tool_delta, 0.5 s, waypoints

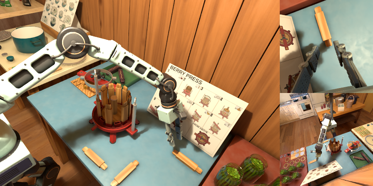R 212 689 488, 29 93 -24, -71 4 -70, 41. Base. Camera 787, 5 66 75, 100 -7 0

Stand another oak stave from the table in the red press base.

R502503531498506492500
